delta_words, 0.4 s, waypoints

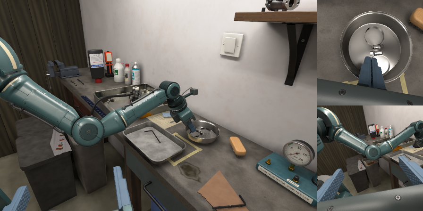R -111 210 182, -30 7 95, 95 -2 30, 110. L 149 402 653, 50 85 14, 28 -1 -96, 1. Camera 445, 1 42 91, 100 -3 0

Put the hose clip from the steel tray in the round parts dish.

R right 0 L up 5 near 5 ccw 6 close 1
